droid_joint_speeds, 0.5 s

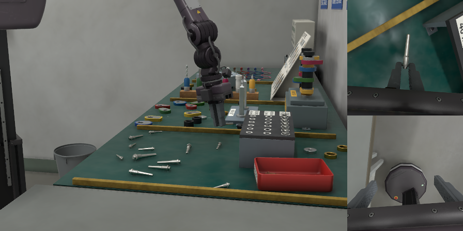R joints -8 1 -2 112 3 -104 24, 403 -215 1004, 0 0 -100, -41 -91 0, 110. L joints 21 101 -79 93 -21 2 11, 257 617 963, 17 11 -98, 96 21 19, 13. Torso joints 946. Base. Camera 1348 -226 1311, -83 51 -23, 53 85 -1

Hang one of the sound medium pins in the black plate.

[0.00, 0.00, 0.00, 0.00, 0.00, 0.00, 0.00, 0.00, 0.20, 0.22, -0.15, 0.20, 0.38, 0.06, 0.59, 1.00, 0.002, 0.000, 0.000, 0.000]
